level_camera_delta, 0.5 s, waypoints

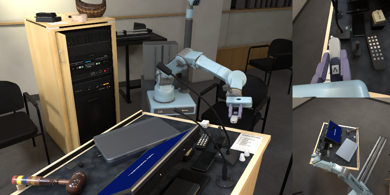R 371 531 941, -26 54 -80, -89 18 42, 27. Base. Camera 1645, 0 43 90, 100 0 0

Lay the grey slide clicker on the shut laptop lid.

R383491525500511499493 B500500500
